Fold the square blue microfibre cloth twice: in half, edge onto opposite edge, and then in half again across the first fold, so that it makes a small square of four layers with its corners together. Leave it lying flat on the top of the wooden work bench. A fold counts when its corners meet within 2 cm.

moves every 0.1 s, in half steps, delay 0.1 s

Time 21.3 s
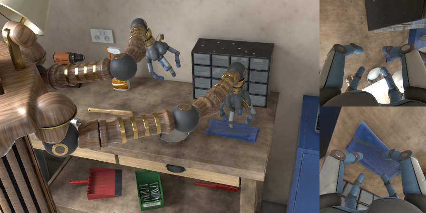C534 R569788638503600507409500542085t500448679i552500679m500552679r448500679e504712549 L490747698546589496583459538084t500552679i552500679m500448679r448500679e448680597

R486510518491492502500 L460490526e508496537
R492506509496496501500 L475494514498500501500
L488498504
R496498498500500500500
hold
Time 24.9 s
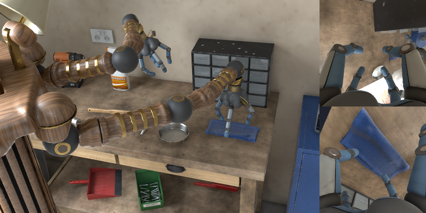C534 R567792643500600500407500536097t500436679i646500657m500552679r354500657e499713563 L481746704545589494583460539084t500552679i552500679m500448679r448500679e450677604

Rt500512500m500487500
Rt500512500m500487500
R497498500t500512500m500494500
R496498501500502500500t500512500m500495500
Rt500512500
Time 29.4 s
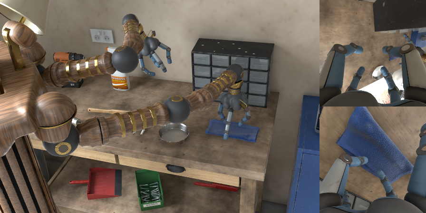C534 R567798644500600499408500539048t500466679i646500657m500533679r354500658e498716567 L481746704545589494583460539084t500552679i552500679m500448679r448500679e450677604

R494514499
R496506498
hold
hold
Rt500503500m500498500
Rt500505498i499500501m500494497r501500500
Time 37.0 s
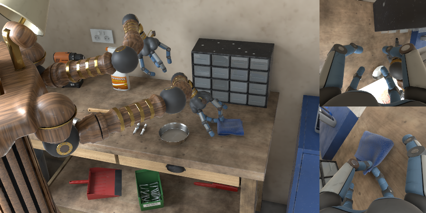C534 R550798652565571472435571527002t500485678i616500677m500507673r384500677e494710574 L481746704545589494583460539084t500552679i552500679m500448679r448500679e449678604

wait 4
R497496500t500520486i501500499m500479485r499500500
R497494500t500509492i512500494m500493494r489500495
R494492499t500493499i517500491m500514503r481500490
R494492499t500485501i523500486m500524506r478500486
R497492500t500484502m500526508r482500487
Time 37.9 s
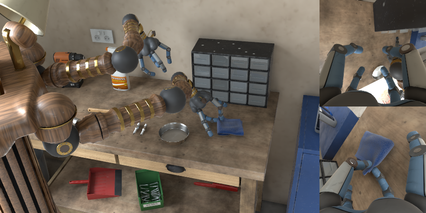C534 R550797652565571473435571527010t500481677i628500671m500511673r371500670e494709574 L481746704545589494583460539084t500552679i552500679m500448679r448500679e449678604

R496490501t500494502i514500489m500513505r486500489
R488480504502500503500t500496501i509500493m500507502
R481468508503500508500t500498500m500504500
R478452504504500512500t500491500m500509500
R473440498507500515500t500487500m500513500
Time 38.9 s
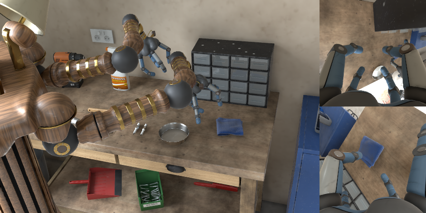C534 R538771647549585480422552533094t500442679i646500657m500556679r354500657e500694560 L481746704545589494583460539084t500552679i552500679m500448679r448500679e450677604

R482444441505502513500t500482500m500519500
R487462451503500510500t500482500m500519500
R493476465501500507500t500482500m500519500
R496488482t500482500m500519500
Rt500483500m500518500
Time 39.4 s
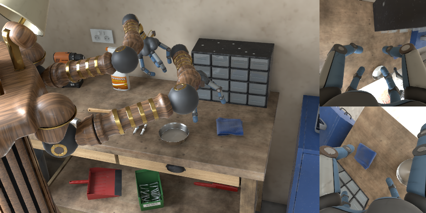C534 R534760634540590484417543535150t500415679i646500657m500585680r354500657e505687542 L481745704545589494583460539084t500552679i552500679m500448679r448500679e450678604

Rt500483499m500518499
Rt500485500m500516499
L497498500
Rt500495500
Rt500497499
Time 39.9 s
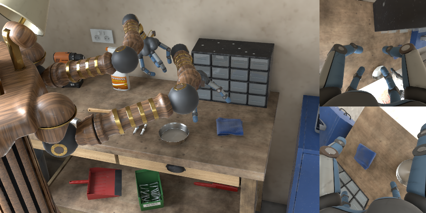C534 R534760634540590484417543535195t500391679i646500657m500609679r354500657e505687542 L481746704545589494583460539084t500552679i552500679m500448679r448500679e450678604

Rt500499499
R497498500
Rt500501500
hold
hold
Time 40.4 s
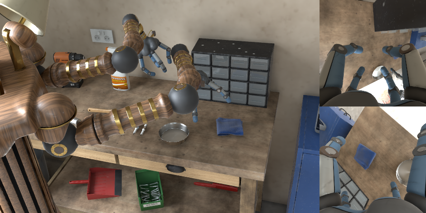C534 R534760634540590483417543535195t500390678i646500657m500610679r354500657e505687542 L481745704545589494583460539084t500552679i552500679m500448679r448500679e450678604

hold
hold
hold
hold
hold
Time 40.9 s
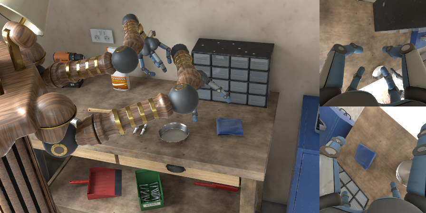C534 R534760634540590483417543535195t500390678i646500657m500610679r354500657e505687542 L481745704545589494583460539084t500552679i552500679m500448679r448500679e450678604

done
